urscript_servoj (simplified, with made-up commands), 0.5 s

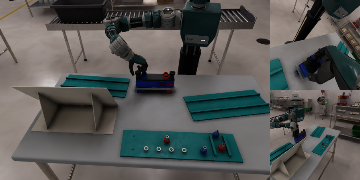R joints 69 75 -66 108 122 -101 -96, 363 -276 136, 0 -1 -100, -69 72 -1, 44, tips 15 17 125, 24 76 125, 6 76 126, -10 40 66, -21 39 59. Torso joints 701. Base. Camera 1182 -19 751, -71 -24 -66, -29 96 -4
servoj([1.1991, 1.3056, -1.1576, 1.8897, 2.1291, -1.7582, -1.6818])
rq_move(139)
set_thumb([0.015, 0.017, 0.125])
set_index([0.024, 0.076, 0.125])
set_middle([0.006, 0.076, 0.126])
set_ring([-0.010, 0.040, 0.066])
set_little([-0.021, 0.039, 0.059])
set_torso([0.701])
set_base([0.000, 0.000, 0.0000])

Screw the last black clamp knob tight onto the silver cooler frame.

servoj([1.4011, 1.1578, -1.3812, 1.8813, 2.0515, -2.0148, -2.1038])
rq_move(140)
set_index([0.024, 0.075, 0.126])
set_middle([0.006, 0.076, 0.125])
set_torso([0.700])
set_base([0.000, 0.000, -0.0002])
